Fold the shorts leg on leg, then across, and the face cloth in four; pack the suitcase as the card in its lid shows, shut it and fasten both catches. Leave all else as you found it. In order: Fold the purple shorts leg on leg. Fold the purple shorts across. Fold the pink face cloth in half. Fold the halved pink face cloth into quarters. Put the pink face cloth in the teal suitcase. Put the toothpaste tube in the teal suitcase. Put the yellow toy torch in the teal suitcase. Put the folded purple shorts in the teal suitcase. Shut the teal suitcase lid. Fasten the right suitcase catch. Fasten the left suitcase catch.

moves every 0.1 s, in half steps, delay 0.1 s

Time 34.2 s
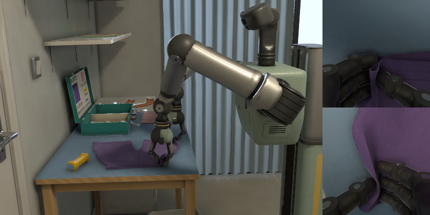C514 R514639644495600500400495500001t500492642i523508645m500511645r477509645e562544697 L498639579495600499401495509001t500508642i523492645m500489646r477491645e519521520

R500500500t500519489i500490496m500487495r500489496 L498500498t500482490i500509496m500513495r500510496
Rt500520488i500491496m500485494r500490496 Lt500480488i500509496m500515494r500510496
R500500498t500521487i500492497m500483494r500493497 Lt500479487i500508497m500517493r500509496
R500500498t500522486m500482493r500495498 Lt500479487m500518493
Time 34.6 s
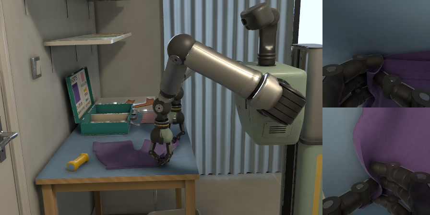C514 R514639644495600500400495500000t500495641i523501642m500512646r477499641e561544696 L497639579495600500401495509000t500504641i523501641m500488646r477497643e519521520

Ri500493497r500496498 L500500498r500508497
Ri500493497 Li500502499
Rr500497499 Lm500520492r500508496
Lr500509496
Rm500481493 Li500501500
Rt500522486 Lt500480487
hold
Li500501500
R500498500m500480492r500498499 Lm500521492
R496486499i500493497 L501494496
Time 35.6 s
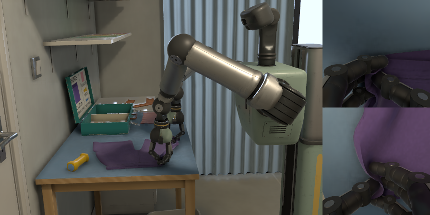C514 R514639644495600500400495501000t500496641i523501643m500512646r477496640e561544696 L497639579495600500401495509000t500502640i523505640m500487647r477498643e519521520

R494470499 L497484496
R492462499i500492496 L494478497500498502500t500481488i500501499m500522491
R490462497 L494476497i500502499
R488462496500498502500 L494478497m500523490r500509495
